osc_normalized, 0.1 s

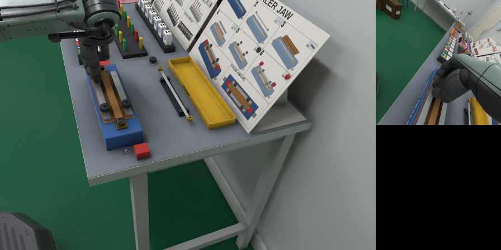R 551 32 878, 0 0 -100, 15 99 0, 22, tips 19 37 148, 31 78 149, 8 78 150, -13 52 68. Base. Camera 375 -690 1361, 42 61 -68, 86 -51 7

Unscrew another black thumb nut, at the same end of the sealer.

[-0.001, 0.001, -0.002, 0.002, -0.001, -0.251, 0.58, 0.000, 0.000, 0.000, 0.000, 0.000, 0.000, 0.000, 0.000, 0.000, 0.000, 0.001, 0.008, 0.000, 0.000, 0.000]
